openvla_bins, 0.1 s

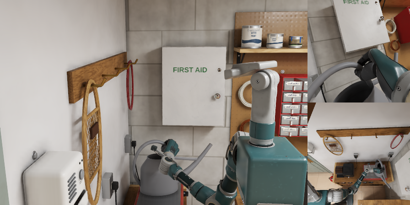R 59 236 1775, -33 6 94, 66 -70 28, 7, tips 14 36 123, 18 57 125, 4 57 125, -13 56 122, -27 54 109. Camera 997, -1 -98 -22

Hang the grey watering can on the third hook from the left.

129 122 127 128 128 128 0 128 128 128 128 128 128 128 128 128 128 128 128 128 128 128
